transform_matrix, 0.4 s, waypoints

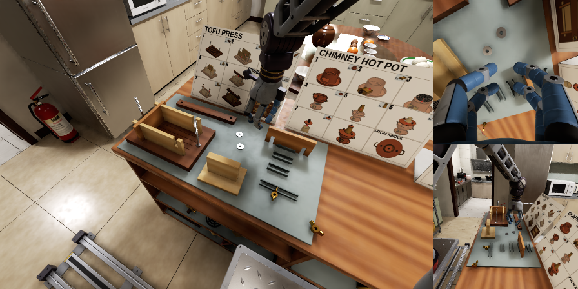R 738 303 134, 1 0 -100, 93 -35 1, 24, tips 19 -20 147, 18 20 147, -18 20 147, -18 -20 147. Base. Camera 294 226 534, 55 29 -78, 47 -88 0
matrix: 0.355 0.935 0.008 0.738 0.935 -0.355 0.001 0.303 0.004 0.007 -1.000 0.134; gripper: 0.024; thumb: 0.019 -0.020 0.147; index: 0.018 0.020 0.147; middle: -0.018 0.020 0.147; ring: -0.018 -0.020 0.147
base: 0.000 0.000 0.000

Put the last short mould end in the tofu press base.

matrix: -0.005 1.000 0.008 0.775 1.000 0.005 -0.004 0.191 -0.004 0.008 -1.000 0.111; thumb: 0.019 -0.020 0.146; index: 0.018 0.019 0.147; middle: -0.018 0.020 0.146; ring: -0.018 -0.019 0.146
